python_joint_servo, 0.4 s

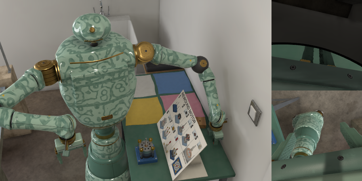R joints 97 53 -106 126 -122 94 -135, 354 -208 297, 0 1 -100, 1 -100 -1, 98. L joints 44 73 -91 73 93 -47 98, 310 580 40, 2 11 -99, 98 -20 0, 13. Torso joints 472. Base. Camera 1215 -180 1335, -74 23 -63, 32 95 -2
right.servo_j([1.698, 0.917, -1.844, 2.201, -2.134, 1.636, -2.362])
right.gripper.move(0.098)
left.servo_j([0.775, 1.272, -1.584, 1.281, 1.615, -0.824, 1.718])
left.gripper.move(0.013)
torso.move(0.472)
base.move(0.000, 0.000, 0.000)

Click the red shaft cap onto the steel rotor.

right.servo_j([1.677, 0.912, -1.842, 2.186, -2.140, 1.631, -2.366])
left.servo_j([0.532, 1.244, -1.254, 1.254, 1.564, -0.913, 1.708])
left.gripper.move(0.008)
torso.move(0.494)
